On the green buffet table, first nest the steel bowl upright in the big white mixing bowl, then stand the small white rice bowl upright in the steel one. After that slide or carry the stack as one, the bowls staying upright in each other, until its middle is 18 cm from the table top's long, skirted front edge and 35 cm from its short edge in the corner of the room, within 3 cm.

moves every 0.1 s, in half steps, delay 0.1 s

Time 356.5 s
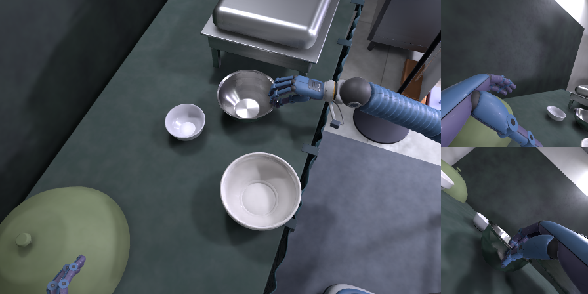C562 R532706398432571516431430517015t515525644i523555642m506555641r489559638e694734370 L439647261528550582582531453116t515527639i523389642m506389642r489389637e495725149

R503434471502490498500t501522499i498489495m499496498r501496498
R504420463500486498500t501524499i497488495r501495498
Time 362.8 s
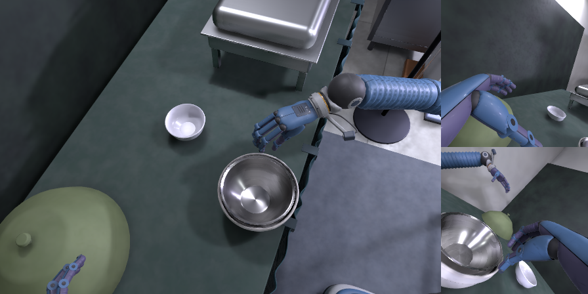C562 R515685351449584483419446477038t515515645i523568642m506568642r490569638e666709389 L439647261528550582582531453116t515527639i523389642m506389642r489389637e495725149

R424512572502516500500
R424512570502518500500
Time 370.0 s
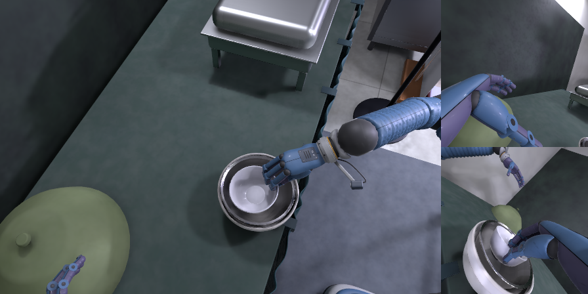C562 R523698324456589490413454481002t515533645i523550642m506550642r490555637e665715386 L439647261528550582582531453116t515527639i523389642m506389642r489389637e495725149

R502526498t503523497i497487494m499493497r500498499
R502516498t501508499i499495498m500498499r500499500
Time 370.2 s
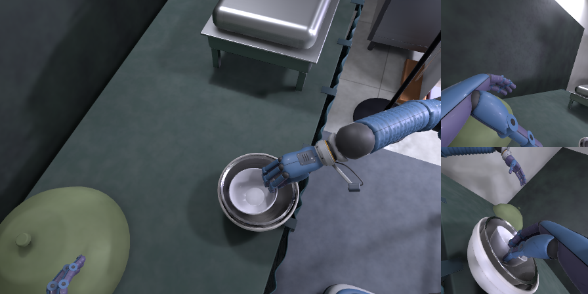C562 R523701324456589490413455481002t515533645i523550642m506550642r490555637e666716386 L439647261528550582582531453116t515527639i523389642m506389642r489389637e495725149

Rt500499500i500501500m500501500r500501500
hold
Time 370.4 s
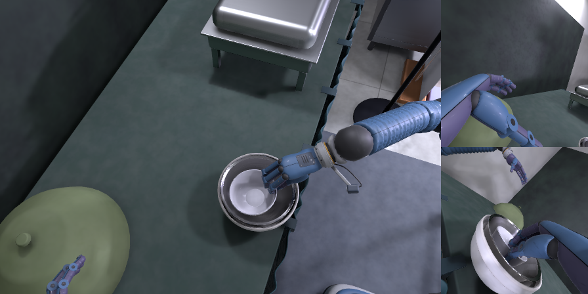C562 R523702324455589490413454481003t515532644i523551643m506550643r490555637e666717385 L439647261528550582582531453116t515527639i523389642m506389642r489389637e495725149

Rm500501500r500502500
Rt500500501i500500499r500502500
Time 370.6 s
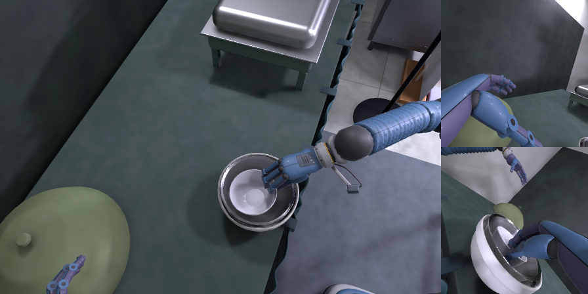C562 R523702324455589490413454481006t515531644i523552643m506551643r490556637e667717385 L439647261528550582582531453116t515527639i523389642m506389642r489389637e495725149

Rt500498500i500503499m500503499r500504500
Rt500495500i500506499m500506499r500504500
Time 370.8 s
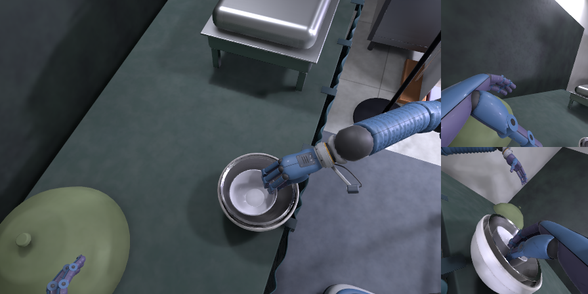C562 R523702324455589490413454481007t515530645i523552642m506552643r490558637e667717385 L439647261528550582582531453116t515527639i523389642m506389642r489389637e495725149

Rt500493500
Rt500494500r500500501
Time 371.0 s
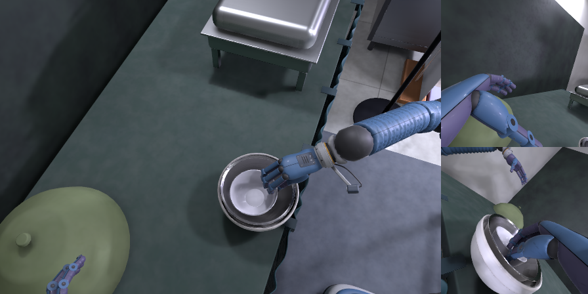C562 R523702324455589490413454481017t515526645i523557642m506557642r490561637e667717385 L439647261528550582582531453116t515527639i523389642m506389642r489389637e495725149

Rt500495499r500499500
Ri500499500r500498500
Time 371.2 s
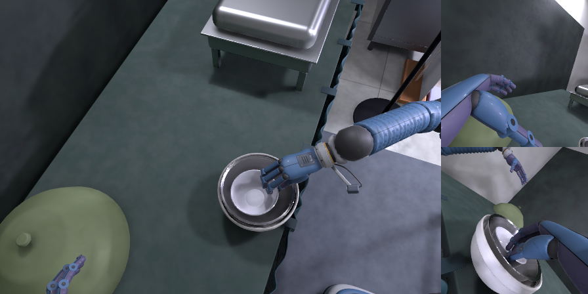C562 R523702324455589490413454481022t515522645i523558642m506557642r490560638e667717385 L439647261528550582582531453116t515527639i523389642m506389642r489389637e495725149

Rr500498500
Rt499500500i500499501
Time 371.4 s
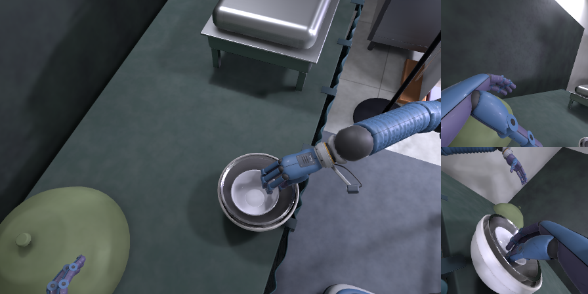C562 R523702324455589490413454481021t515522644i523557642m506557642r490559637e667717385 L439647261528550582582531453116t515527639i523389642m506389642r489389637e495725149

hold
R502498498
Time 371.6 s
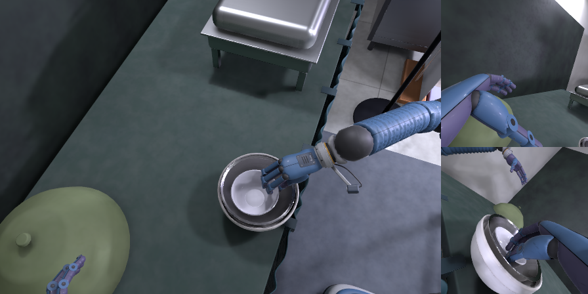C562 R523702324455589490413454481021t514521644i523557643m506557642r490558638e667717385 L439647261528550582582531453116t515527639i523389642m506389642r489389637e495725149

R506480497t500501500
R510460499
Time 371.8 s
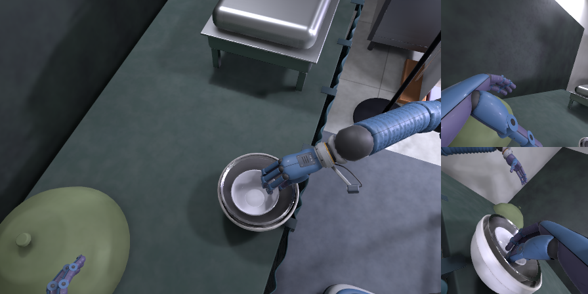C562 R524700324455589490413454481021t514521644i523557643m506557642r490558638e666716386 L439647261528550582582531453116t515527639i523389642m506389642r489389637e495725149

R516440502t501502500
R521430504t501498500i500504500m500503501r500503500
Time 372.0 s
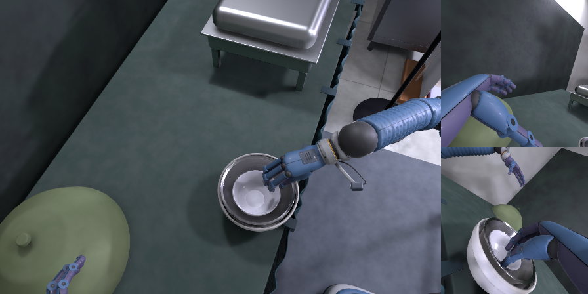C562 R526692325455589490413454481020t515523644i523557643m506558642r490558638e666713387 L439647261528550582582531453116t515527639i523389642m506389642r489389637e495725149

R524434511492506497500t500494500i500507500m500507500r500507500
R523448523481514496500t500491500i500510500m500510500r500510500
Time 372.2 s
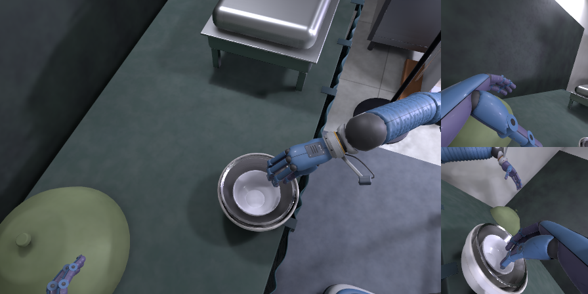C562 R528687326456589489412455483026t515520644i523561643m506561642r490561638e666709389 L439647261528550582582531453116t515527639i523389642m506389642r489389637e495725149

R518468530477518495500t500489500i500511500m500511500r500511500
R514488533475520493500t500489499i500511500m500511500r500511500
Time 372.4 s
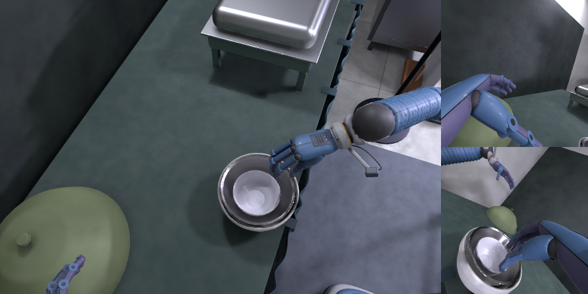C562 R530683330457589483411456496043t515512644i523570643m506570642r490571638e669707389 L439647261528550582582531453116t515527639i523389642m506389642r489389637e495725149

R512500533473520493500t500489499i500511500m500511500r500510500
R512504533473520493500t500490499i500510500m500510500r500510500e534490500
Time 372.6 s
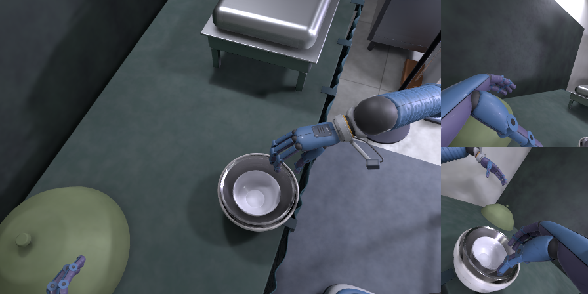C562 R531683333458587476410458507057t515505644i523577643m506577642r490577638e672706389 L439647261528550582582531453116t515527639i523389642m506389642r489389637e495725149

R510506535473522493500t500494499
R510506535475522493500
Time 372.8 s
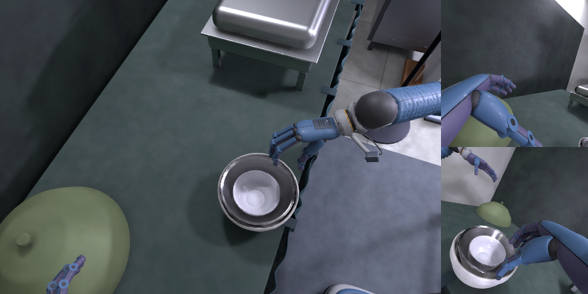C562 R532683336458586472409461516065t515501643i523580643m506581642r490581638e677704389 L439647261528550582582531453116t515527639i523389642m506389642r489389637e495725149

R512508533475520493500
R512506533475520493500
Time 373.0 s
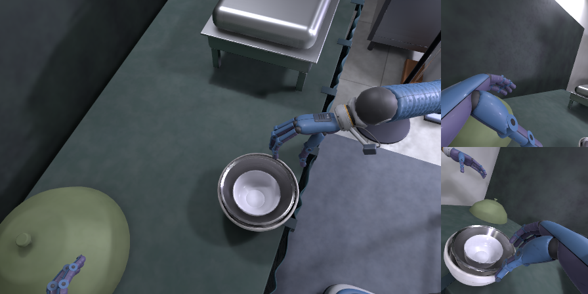C562 R534684340458584466410467529066t515501643i523581643m506581642r490582638e680704389 L439647261528550582582531453116t515527639i523389642m506389642r489389637e495725149

R510506533473520493500
R510506531473520493500
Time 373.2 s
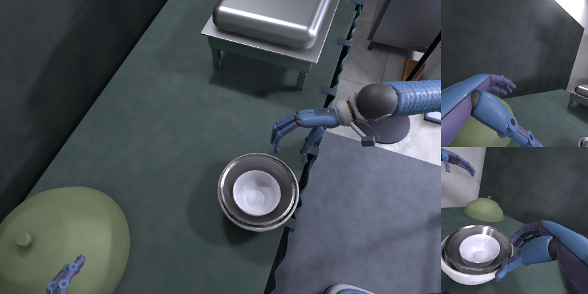C562 R534684343457582462412471537066t515501643i523581643m506581642r490582638e683704388 L439647261528550582582531453116t515527639i523389642m506389642r489389637e495725149

R512508529477520495500
R511506527479518494500
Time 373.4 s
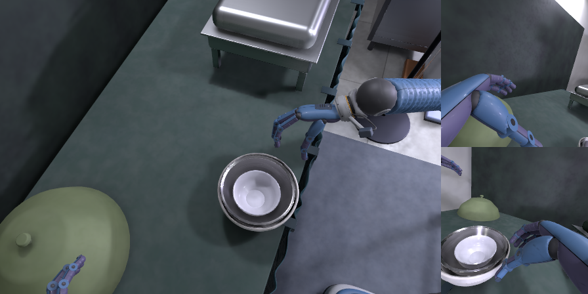C562 R536685347455578457415478548066t515501643i523581643m506581642r490582638e686704388 L439647261528550582582531453116t515527639i523389642m506389642r489389637e495725149

R508504519483514496500
R505504511490508497500
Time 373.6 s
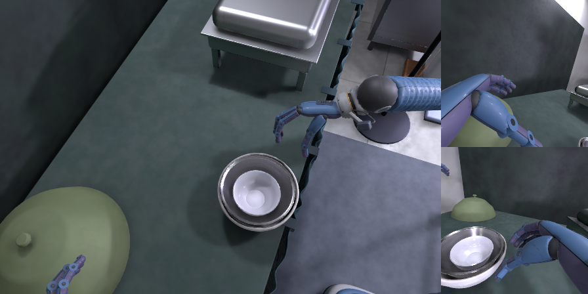C562 R536685349454576454417482553066t515501643i523581643m506581642r490582638e688705387 L439647261528550582582531453116t515527639i523389642m506389642r489389637e495725149

R503502506496504499500
R502502502498502498500
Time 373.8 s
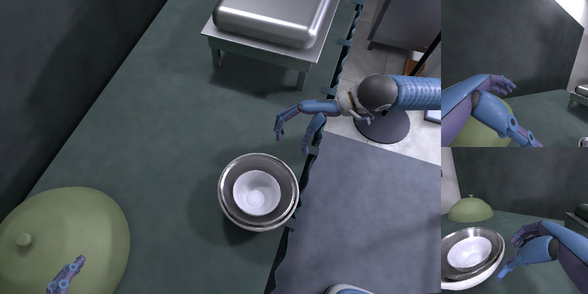C562 R536685350454576454417483554066t515501643i523581643m506581642r490582638e688705387 L439647261528550582582531453116t515527639i523389642m506389642r489389637e495725149

hold
hold
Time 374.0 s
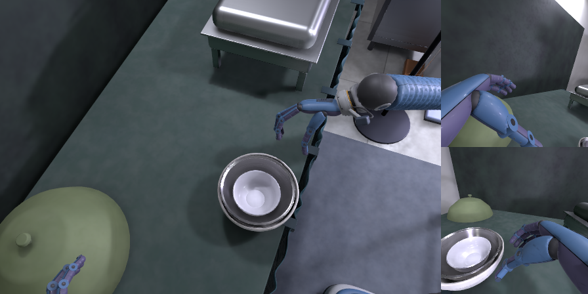C562 R536685350454576453417484554066t515501643i523581643m506581642r490582638e688705387 L439647261528550582582531453116t515527639i523389642m506389642r489389637e495725149

hold
R501518496496504499500
R500540496490510497500
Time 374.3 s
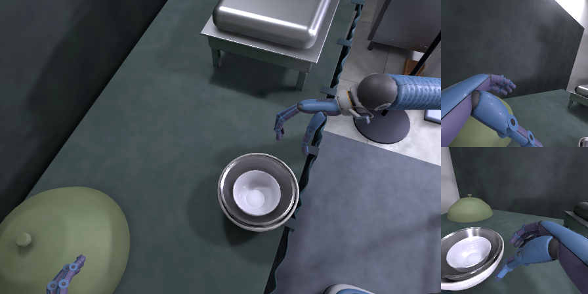C562 R536687350454575453418485555066t515501643i523581643m506581642r490582638e688706386 L439647261528550582582531453116t515527639i523389642m506389642r489389637e495725149

R498564496481514496500
R495578495477516495500
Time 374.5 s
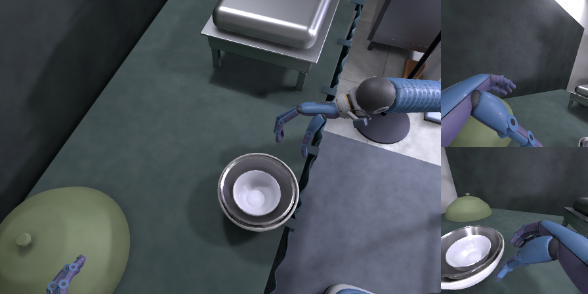C562 R536691350453574451420488559066t515501643i523581643m506581642r490582638e689710384 L439647261528550582582531453116t515527639i523389642m506389642r489389637e495725149

R488576485479516494500
R481562476485512496500
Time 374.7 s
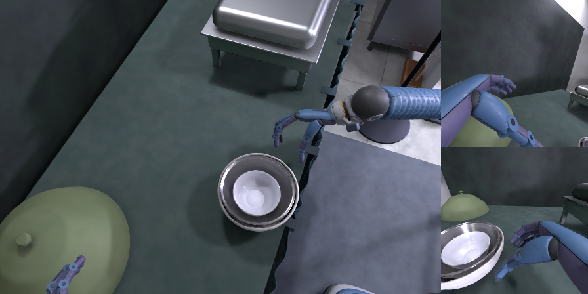C562 R535700349452570448424495564066t515501643i523581643m506581642r490582638e690717381 L439647261528550582582531453116t515527639i523389642m506389642r489389637e495725149

R474538469494506499500
R472516467498502500500
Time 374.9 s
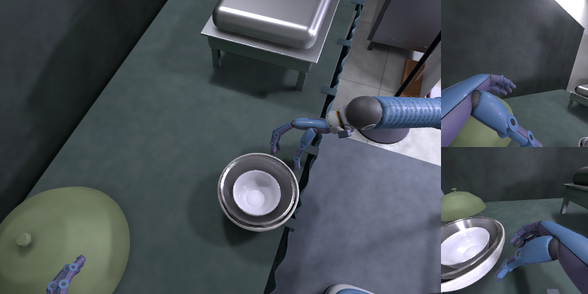C562 R532706345450568446426500567066t515501643i523581643m506581642r490582638e686721380 L439647261528550582582531453116t515527639i523389642m506389642r489389637e495725149

R474504467
R474502467
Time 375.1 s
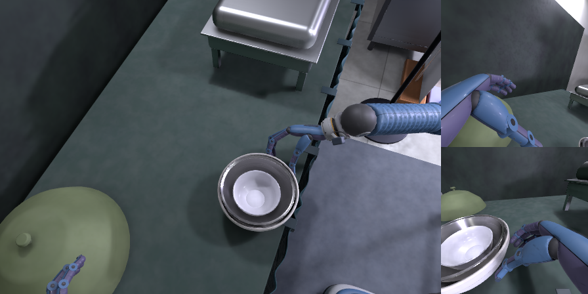C562 R529706342450568446426500568067t513500643i522583642m506581642r490582638e682724380 L439647261528550582582531453116t515527639i523389642m506389642r489389637e495725149

R465502458
R455502449i501499500r500499500 L500502496
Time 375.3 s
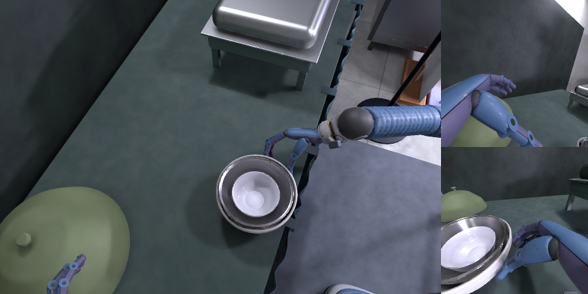C562 R527706340450568446426500568069t513499642i522584643m506581642r490582638e677726379 L439647261528550582582531453116t515527639i523389642m506389642r489389637e495725149

R451504446t502506502i501497500m500498500r500495500
R451502448t502508502i500495499
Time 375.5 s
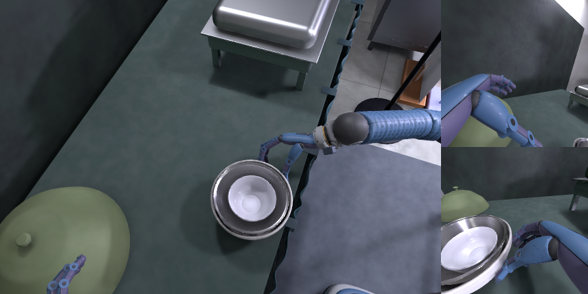C562 R522706335451568446426500568069t513499642i522584643m506581642r490582638e669730378 L439647261528550582582531453116t515527639i523389642m506389642r489389637e495725149

R453502447
R453502447
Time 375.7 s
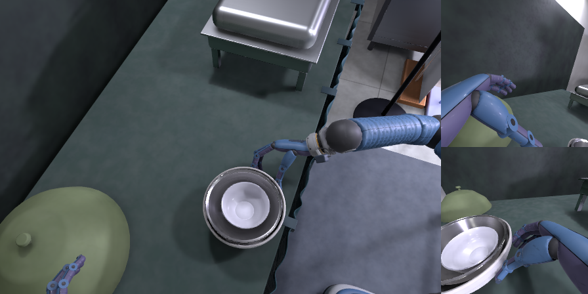C562 R517706330451568446426500567067t513500643i522583642m506580642r490578638e661733377 L439647261528550582582531453116t515527639i523389642m506389642r489389637e495725149

R455502447 L501500496
R455502447
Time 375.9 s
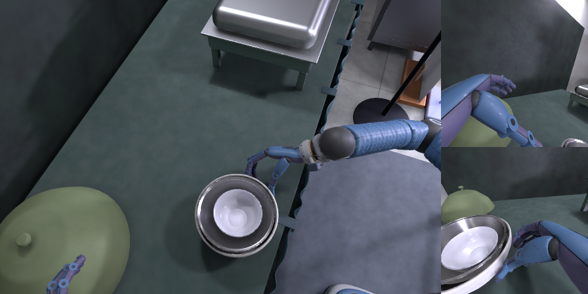C562 R512706325451568446426500567066t514501643i522582642m506579642r490577638e653736374 L439647261528550582582531453116t515527639i523389642m506389642r489389637e495725149

R453502449i501497500
R453502449t501504501i501498500
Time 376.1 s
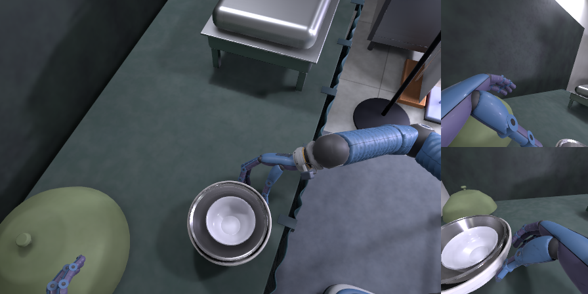C562 R506706319451568446426500567065t514501643i522582642m506579642r490577638e645739372 L439647261528550582582531453116t515527639i523389642m506389642r489389637e495725149

R453502447t501503501i501499500m500501500
R453502447t501502501
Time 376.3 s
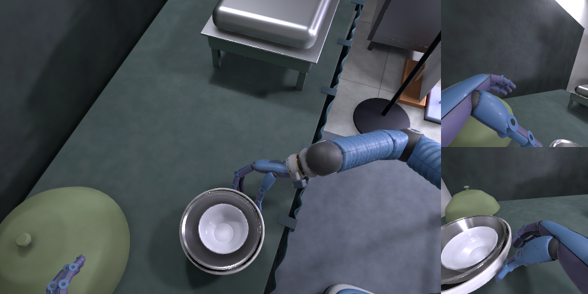C562 R501706314451568446426500567065t513501643i522582642m506580642r490577638e638741369 L439647261528550582582531453116t515527639i523389642m506389642r489389637e495725149

R453502449t501501501
R456502451i501500500
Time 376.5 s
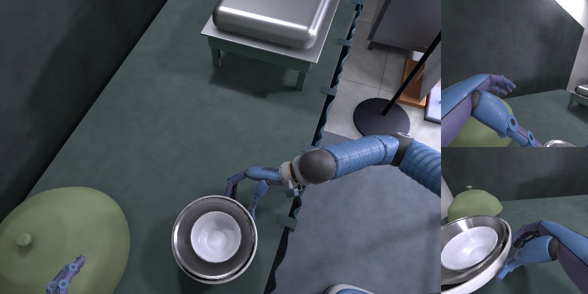C562 R497706310451568446426500567066t513500643i522582642m506580642r490577638e631743366 L439647261528550582582531453116t515527639i523389642m506389642r489389637e495725149

R462502456t502504501i500499500
R469502463t502508502i500497500m500499500
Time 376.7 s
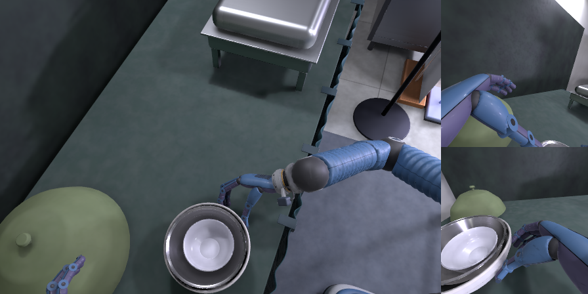C562 R492706304451568446426500567067t513500643i523583642m506580642r490577638e625744363 L439647261528550582582531453116t515527639i523389642m506389642r489389637e495725149

R483502478
hold
